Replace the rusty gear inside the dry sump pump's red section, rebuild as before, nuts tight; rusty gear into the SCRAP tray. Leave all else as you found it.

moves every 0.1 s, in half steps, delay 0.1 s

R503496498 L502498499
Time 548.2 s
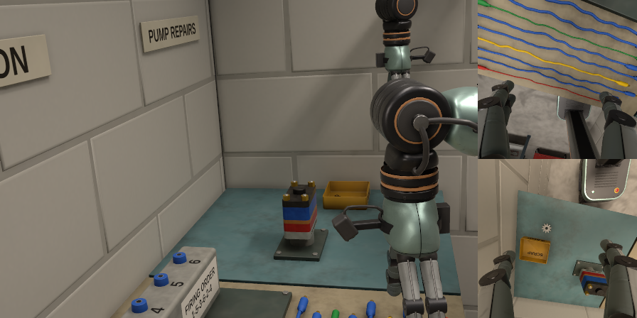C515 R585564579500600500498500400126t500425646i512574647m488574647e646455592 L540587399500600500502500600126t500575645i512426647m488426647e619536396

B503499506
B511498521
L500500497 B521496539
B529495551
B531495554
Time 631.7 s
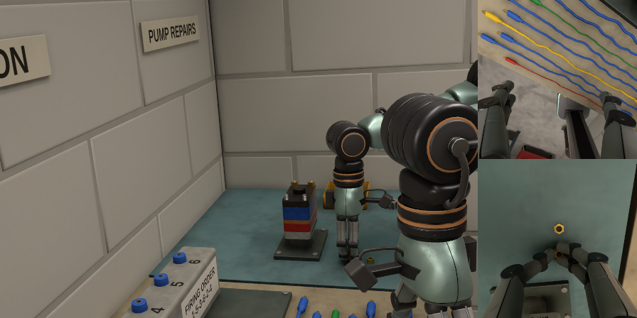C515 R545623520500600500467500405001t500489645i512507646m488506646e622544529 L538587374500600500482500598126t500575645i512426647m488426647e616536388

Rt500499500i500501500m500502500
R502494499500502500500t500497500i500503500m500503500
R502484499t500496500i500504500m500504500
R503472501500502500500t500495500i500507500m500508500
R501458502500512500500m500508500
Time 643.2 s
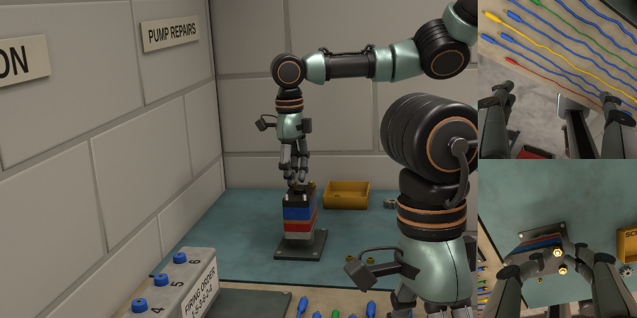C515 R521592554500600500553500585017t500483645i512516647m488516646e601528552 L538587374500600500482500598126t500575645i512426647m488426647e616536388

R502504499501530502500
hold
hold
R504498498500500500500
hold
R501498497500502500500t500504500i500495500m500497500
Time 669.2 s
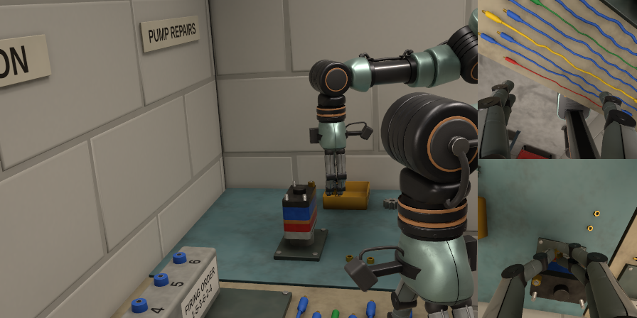C515 R543598542500600500493500400000t500489645i512507646m488505646e620532555 L538587374500600500482500598126t500575645i512426647m488426647e616536388

R542590475500540500500
R524588485500522500500
R510572493500508500500
R504554498
R500532500
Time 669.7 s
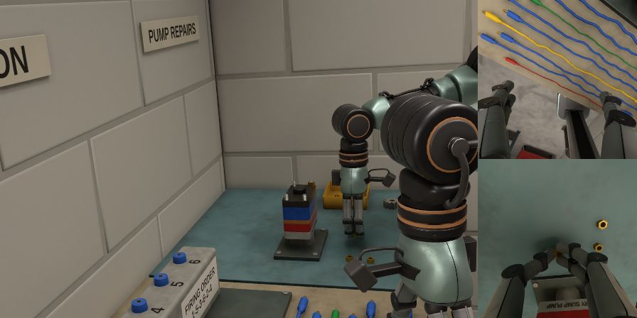C515 R551620537501600500467500406000t500489645i512507646m488505646e628539545 L538587374500600500482500598126t500575645i512426647m488426647e616536388

R503516501
hold
hold
hold
Rt500506497i500495498m500497498
Rt500501500i500499500m500499500
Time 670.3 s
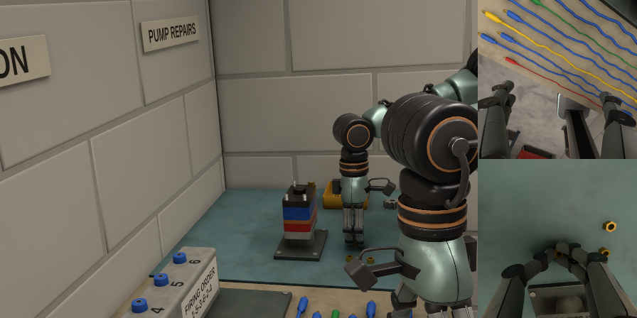C515 R551623537500600500468500405000t500489645i512507646m488505646e627540543 L538587374500600500482500598126t500575645i512426647m488426647e616536388

Rt500498500i500501500m500501500
R500494500t500497500i500503500m500503500
R502484499t500497500i500504500m500504500
R502472499500504500500t500495500i500507500m500509500
R500460500500514500500i500507500
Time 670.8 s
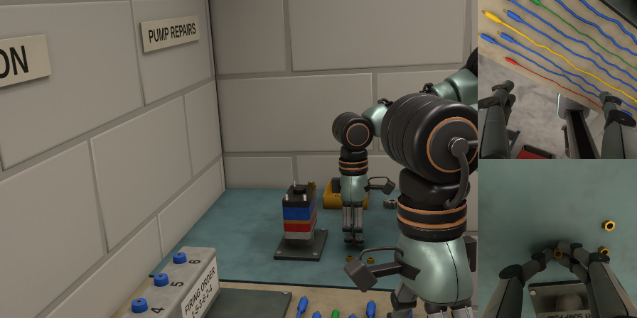C515 R551622537500600500468500405007t500485645i512510647m488508646e627540543 L538587374500600500482500598126t500575645i512426647m488426647e616536388

R499454503500528500500t500499500i500504500
R495458504500552500500m500503501
R492464506500574500500
R488462507500592500500
R488458507500606500500
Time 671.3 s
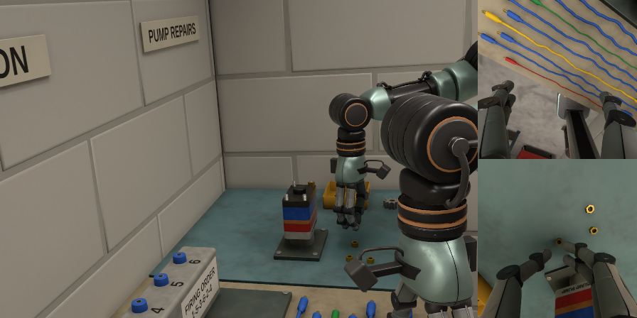C515 R550612538500600500436500424016t500483646i512516647m488516647e627538548 L538587374500600500482500598126t500575645i512426647m488426647e616536388

R489456509501612502500
R489458509501612502500
R489458509500612500500
R489458509500612500500
R489458509500612500500
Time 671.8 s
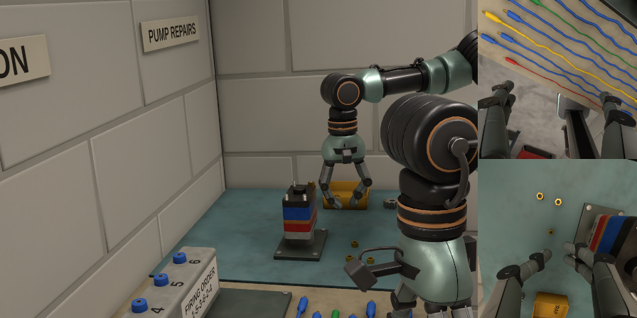C515 R546601540500600500401500513016t500483646i512516647m488516647e624534554 L538587374500600500482500598126t500575645i512426647m488426647e616536388

R491458508500608500500
R488458507500610500500
R489458509500612500500
R487462510500612500500
R483466512500612500500
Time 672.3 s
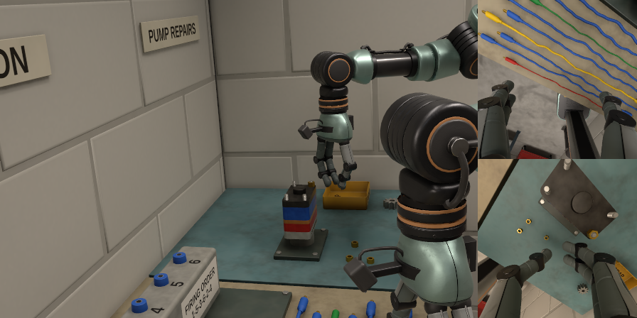C515 R542590543500600500461500592016t500483646i512516647m488516647e621530559 L538587374500600500482500598126t500575645i512426647m488426647e616536388

R479472516501616502500
R476480519500618500500
R472488521500616500500
R470494522502610499500
R472500521502596499500
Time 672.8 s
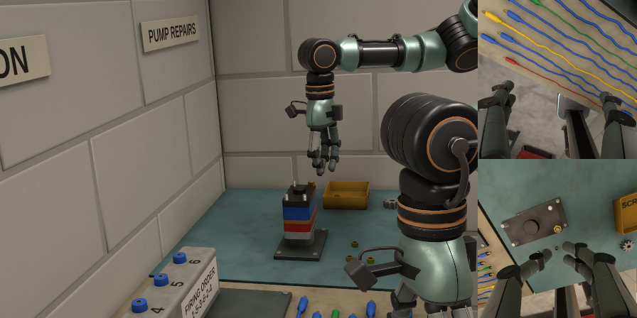C515 R536584548500600499561500579016t500483646i512516647m488516647e615527561 L538587374500600500482500598126t500575645i512426647m488426647e616536388

R479504516501574502500
R486514508501550502500
R497530503500526500500
R501536502500510500500
R502528499
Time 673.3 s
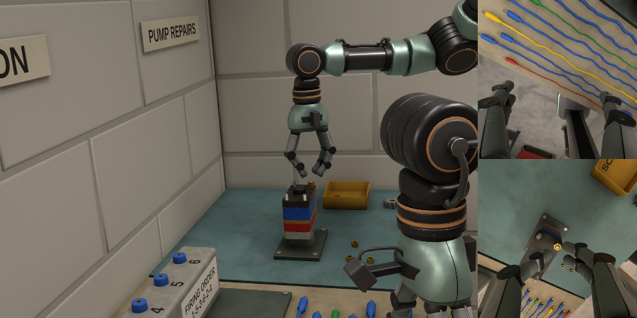C515 R530588552500600500596500529016t500483646i512516647m488516647e610528558 L538587374500600500482500598126t500575645i512426647m488426647e616536388

R502516499501500502500
hold
hold
R504498498
hold
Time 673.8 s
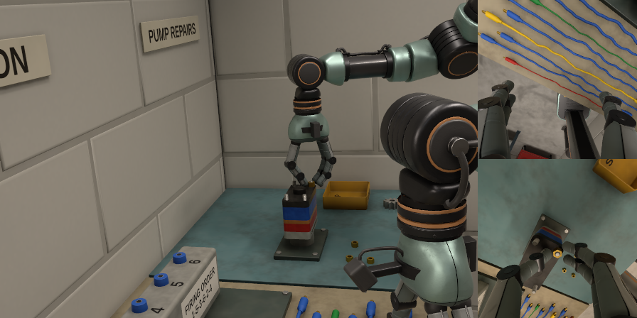C515 R530593552500600500596500528016t500483646i512516647m488516647e610529556 L538587374500600500482500598126t500575645i512426647m488426647e616536388

Rt500505500i500495500m500495500
hold
R502498499500498500500t500505500i500495500m500494500
Rt500500499i500494500m500494500
R504498498500496500500t500499500i500495500m500494500
Ri500494500m500494500
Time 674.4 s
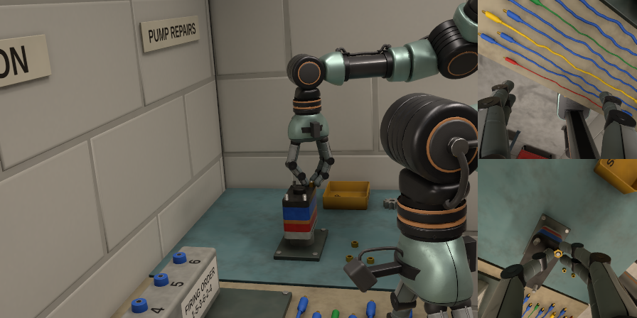C515 R530593552500600500596500529007t500487646i512510647m488510647e610529556 L538587374500600500482500598126t500575645i512426647m488426647e616536388

R502498499500498500500t500505498i500497498m500497498
R501498497500496500500t500512495i500493496m500493496
R501498497500492500500t500516493i500490494m500490494
R502498499500486500500t500512495i500493496m500493496
R504496498500476500500i500493497m500494497
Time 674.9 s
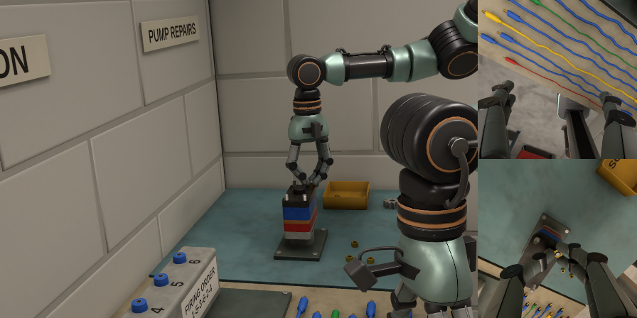C515 R530593552500600500594500534001t500488645i512506646m488506646e610529556 L538587374500600500482500598126t500575645i512426647m488426647e616536388

R504496498500466500500
R504496498500450500500
R504496498500434500500
R504498500500418500500
R504498500500402500500
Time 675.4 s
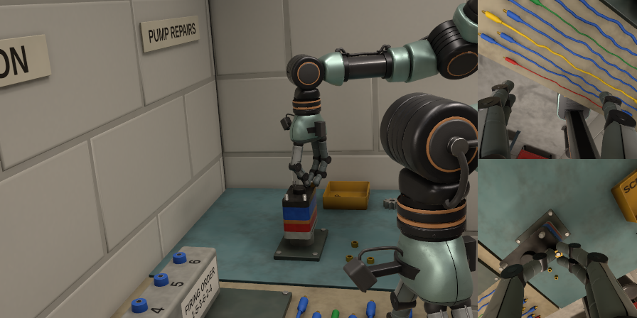C515 R530593552500600500574500567001t500488645i512506646m488506645e610529556 L538587374500600500482500598126t500575645i512426647m488426647e616536388

R504496500501392502500t500511495m500493497
R504496500501388502500t500513494i500491496m500492496
R504496500500386500500t500515493i500490495m500491496
R504496500500386500500i500489495m500490496
R503496501500386500500t500515493
